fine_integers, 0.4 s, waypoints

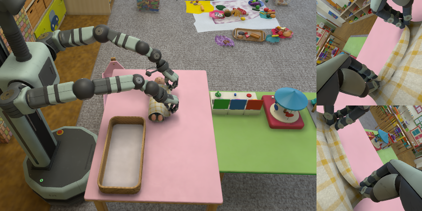R 705 -39 51, 1 0 -100, 94 33 1, 0, tips 11 31 104, 17 40 105, 3 40 105, -11 38 102. L 701 102 59, 1 0 -100, -94 35 -1, 0, tips 12 -31 104, 18 -41 105, 4 -40 105, -11 -38 103. Base. Camera 709 -958 1057, -5 68 -73, 100 6 -1
70453,-3891,5127,18057,25580,153,0,1142,3089,10417,1748,3959,10461,336,4021,10488,-1091,3834,10183,70091,10180,5881,-17868,25743,-100,0,1234,-3094,10360,1794,-4149,10524,366,-4033,10493,-1067,-3777,10253,0,0,0

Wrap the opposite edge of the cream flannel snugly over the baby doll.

70214,-3970,3086,18082,25536,196,0,1375,3823,10169,1739,3578,10305,362,3770,10362,-1091,3828,10183,70055,10183,4012,-17891,25703,-125,0,1373,-3747,10170,1722,-3634,10321,380,-3824,10392,-1066,-3771,10253,9,0,0
